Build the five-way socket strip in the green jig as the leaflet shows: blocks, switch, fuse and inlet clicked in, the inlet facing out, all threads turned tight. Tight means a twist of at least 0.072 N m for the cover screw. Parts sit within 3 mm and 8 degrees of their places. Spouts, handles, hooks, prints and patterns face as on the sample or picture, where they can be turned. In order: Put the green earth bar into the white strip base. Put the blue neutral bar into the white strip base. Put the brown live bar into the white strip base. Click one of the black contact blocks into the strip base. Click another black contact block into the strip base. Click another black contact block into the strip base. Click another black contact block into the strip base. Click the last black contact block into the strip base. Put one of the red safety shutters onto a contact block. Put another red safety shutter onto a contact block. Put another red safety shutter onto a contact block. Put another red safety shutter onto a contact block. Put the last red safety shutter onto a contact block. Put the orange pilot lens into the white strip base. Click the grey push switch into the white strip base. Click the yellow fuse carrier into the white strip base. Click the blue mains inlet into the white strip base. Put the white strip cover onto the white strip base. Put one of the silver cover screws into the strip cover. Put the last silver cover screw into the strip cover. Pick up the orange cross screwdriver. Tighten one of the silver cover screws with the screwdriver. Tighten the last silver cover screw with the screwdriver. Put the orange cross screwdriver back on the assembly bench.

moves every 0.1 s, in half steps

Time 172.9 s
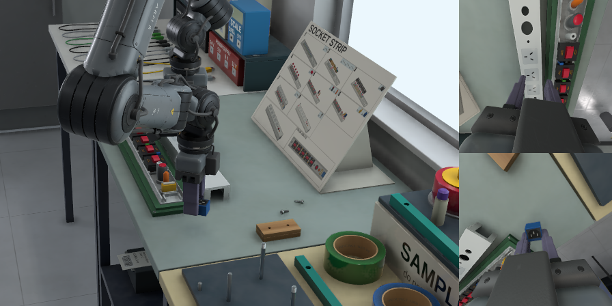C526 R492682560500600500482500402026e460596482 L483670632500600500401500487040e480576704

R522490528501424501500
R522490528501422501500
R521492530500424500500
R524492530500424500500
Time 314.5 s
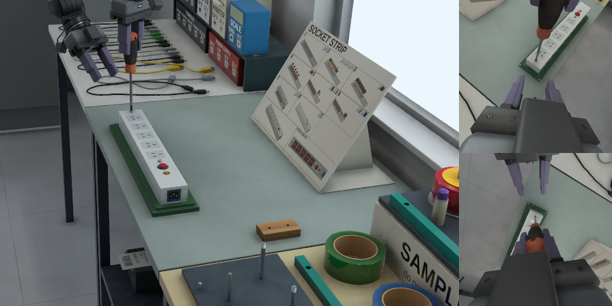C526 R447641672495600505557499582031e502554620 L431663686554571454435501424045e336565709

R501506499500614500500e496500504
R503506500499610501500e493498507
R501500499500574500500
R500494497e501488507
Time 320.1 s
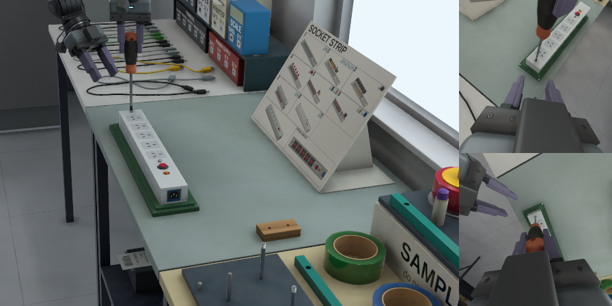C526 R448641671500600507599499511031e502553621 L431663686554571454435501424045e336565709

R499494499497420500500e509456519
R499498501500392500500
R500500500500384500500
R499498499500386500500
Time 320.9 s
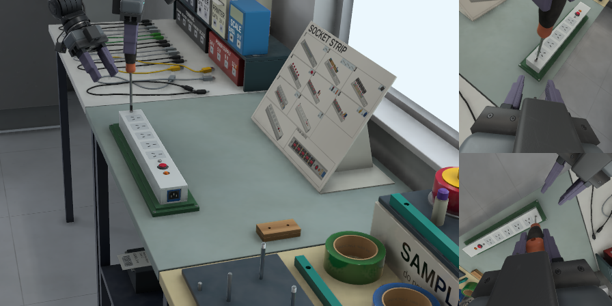C526 R447640671493600500486500599031e501536629 L431663686554571454435501424045e336565709

R501500499500384500500e482482516
R500500500500386500500e487506506
R501500499500384500500e488508505
R503500500500384500500e487506506
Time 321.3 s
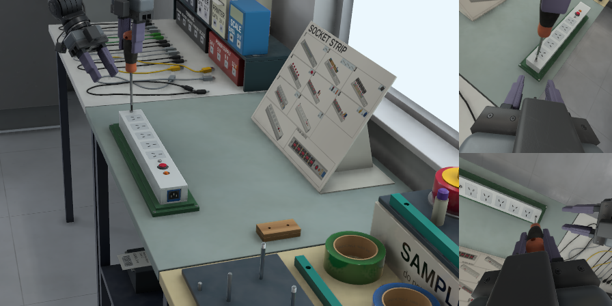C526 R448640671496600495414500552031e498535631 L431663686554571454435501424045e336565709

R501498501500384500500e485502508
R501500499500384500500e487494509
R501500499500384500500e488494508
R501500501500384500500e491504502
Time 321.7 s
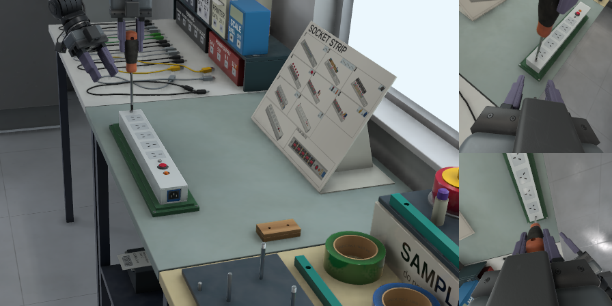C526 R448640671502600494406500466031e495534633 L431663686554571454435501424045e336565709

R501500501500384500500e494498502
R500500500500384500500e497498503
R499500501500384500500e503504497
R500500503500384500500e507500496
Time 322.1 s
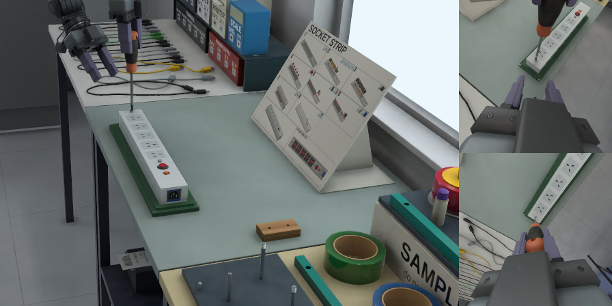C526 R448640671506600498467500406031e494535633 L431663686554571454435501424045e336565709

R501500501499384501500e509502495
R501502501499416501500
R500510500500462500500
R500510500
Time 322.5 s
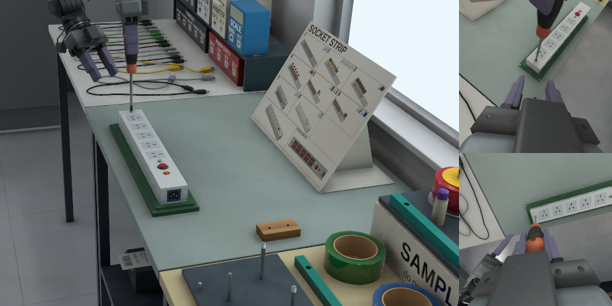C526 R448641671506600501527500404031e495535633 L431663686554571454435501424045e336565709

R500506500
hold
hold
R500506497500550500500e502528490
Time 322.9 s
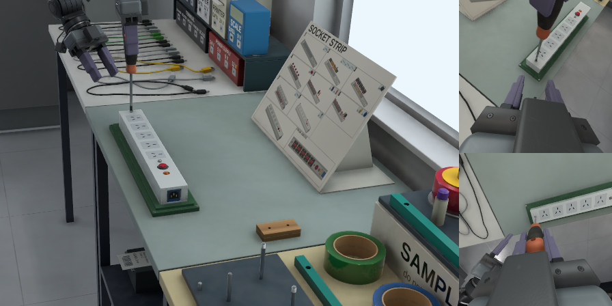C526 R448641671506600501528499404031e495535633 L431663686554571454435501424045e336565709

R500506497500600500500
R500506497500618500500
R500506497500618500500
R502506496500618500500e502522490
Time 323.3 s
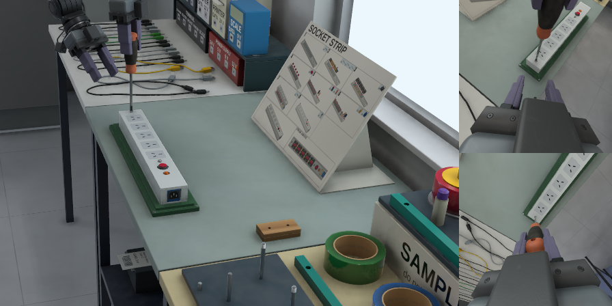C526 R448641671505600496450499413031e494543630 L431663686554571454435501424045e336565709

R502506496500620500500e504504496
R500506497500620500500e506508495
R500506497500618500500e507508493
R500506497499618499500e509510489
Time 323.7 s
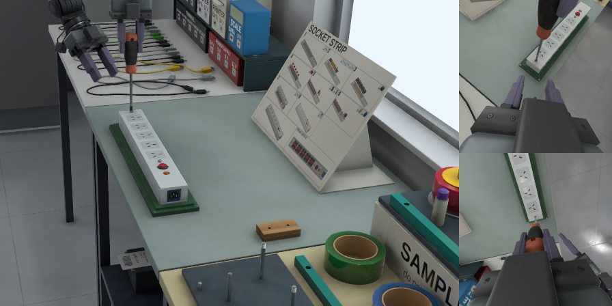C526 R448641671500600494401499484031e496544629 L431663686554571454435501424045e336565709

R499506499499620499500e510506491
R499506499499620499500
R500506497500618500500e515514484
R500506497500618500500
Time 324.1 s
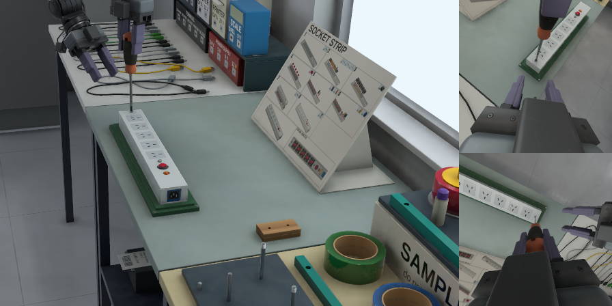C526 R447641671496600495419499558031e499546626 L431663686554571454435501424045e336565709

R500506500497618500500e511512485
R500506500497620500500e508514488
R500506500500618500500
R500506497500616500500
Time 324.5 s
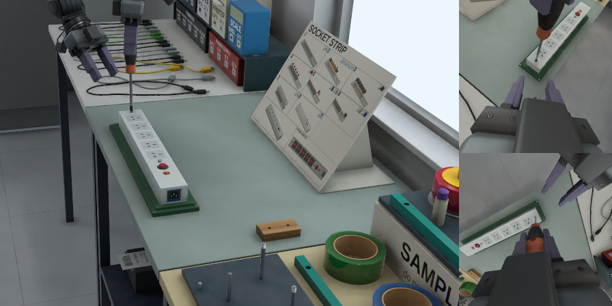C526 R447641671494600501505499600031e502550622 L431663686554571454435501424045e336565709

R501508499499614501500e501520486
R503508500499616501500e499512493
R501508499499618501500e494524490
R501508499500616500500e493516495
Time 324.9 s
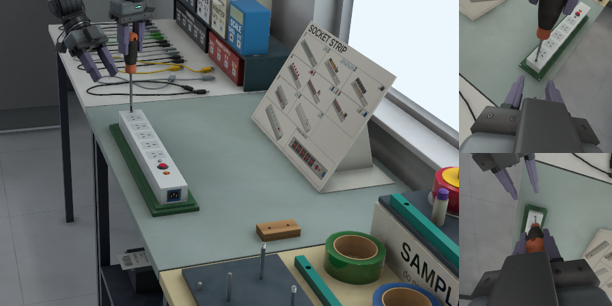C526 R447641672497600506579499561031e502555619 L431663686554571454435501424045e336565709

R501506499500610500500e493504504
R501502499499576501500e497494505
R500496497500528500500e502482509
R499494499500468500500e510454520
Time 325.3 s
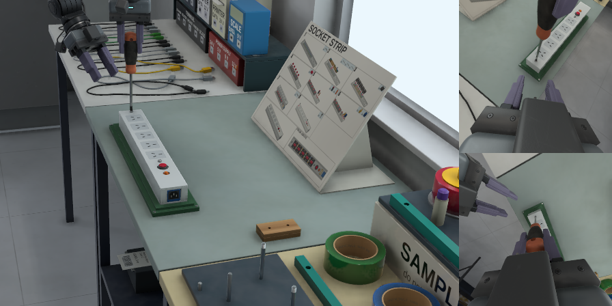C526 R448641671500600507599499511031e501553621 L431663686554571454435501424045e336565709

R499494499497416500500
R500496500499392501500e507456517
R499500499500388500500
R499500499500388500500
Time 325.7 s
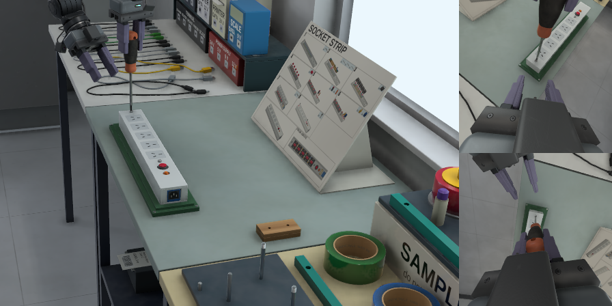C526 R447640671496600505566499575031e503543625 L431663686554571454435501424045e336565709

R499500499500386500500
R501500499500384500500
R501500499500384500500
R500498500500384500500e483470520
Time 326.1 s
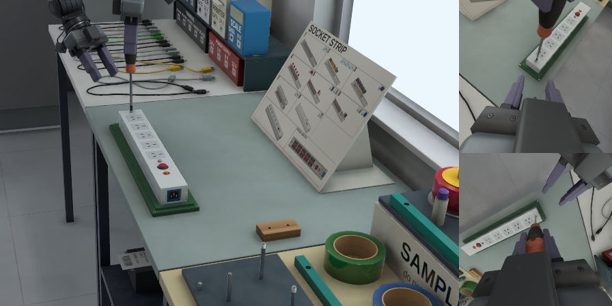C526 R447640671493600499484500599031e501535629 L431663686554571454435501424045e336565709

R500498500500384500500e485496510
R501500499500384500500e489514502
R501500499500386500500e489514502
R501500499500384500500e485502508
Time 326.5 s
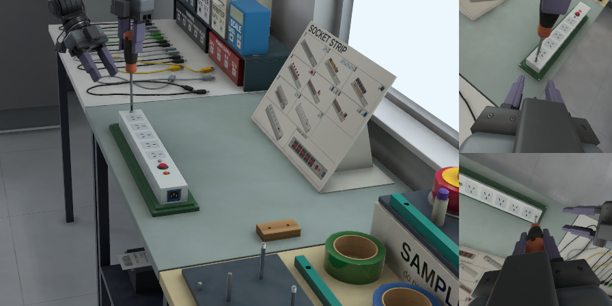C526 R448640671496600494413500550031e498536631 L431663686554571454435501424045e336565709

R500500500500384500500e487494509
R501500501500384500500e487502506
R503500500500384500500
R501500501500384500500e493488507
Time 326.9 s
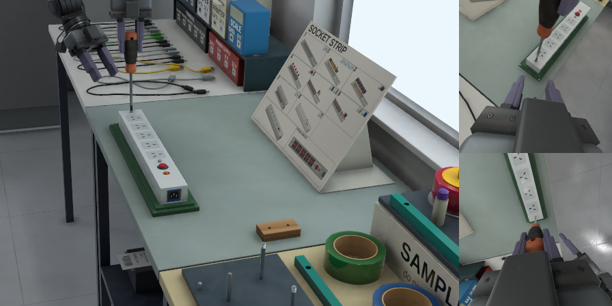C526 R448640671502600494407500464031e494535633 L431663686554571454435501424045e336565709

R501500501500384500500e497506500
R500500500499384501500e500508497
R501500501499384501500e500498500
R501500501500384500500e506500498
